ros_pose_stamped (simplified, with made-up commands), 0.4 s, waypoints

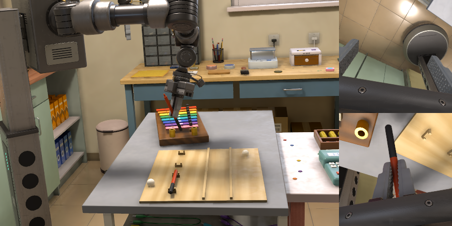R 378 -362 935, -35 -9 -93, 21 -98 1, 10. L 498 308 1155, 0 0 -100, -34 -94 0, 110. Base. Camera -386 -1871 1413, 43 86 -27, 89 -46 -7
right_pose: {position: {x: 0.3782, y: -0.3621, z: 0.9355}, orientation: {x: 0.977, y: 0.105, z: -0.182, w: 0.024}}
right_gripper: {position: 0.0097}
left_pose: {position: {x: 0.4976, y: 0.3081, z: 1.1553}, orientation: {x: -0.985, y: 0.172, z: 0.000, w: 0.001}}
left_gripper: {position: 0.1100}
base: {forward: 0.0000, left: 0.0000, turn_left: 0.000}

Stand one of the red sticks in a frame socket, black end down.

right_pose: {position: {x: 0.3903, y: -0.3234, z: 0.9547}, orientation: {x: 0.945, y: 0.005, z: -0.328, w: 0.006}}
right_gripper: {position: 0.0000}
left_pose: {position: {x: 0.4976, y: 0.3078, z: 1.1556}, orientation: {x: -0.985, y: 0.172, z: 0.000, w: 0.001}}
base: {forward: -0.0001, left: 0.0000, turn_left: 0.000}
